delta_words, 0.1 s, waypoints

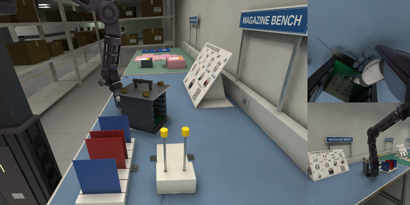R -136 365 707, 70 30 -65, -26 95 16, 14, tips 12 26 105, 20 52 105, 5 53 105, -9 34 55, -18 33 50. Base. Camera 415, -2 43 90, 100 6 0

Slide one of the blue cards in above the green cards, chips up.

R left 15 up 14 away 1 tipaway 0 open 1t500499500i500500500m501500500r500500500l500500500 B500500501
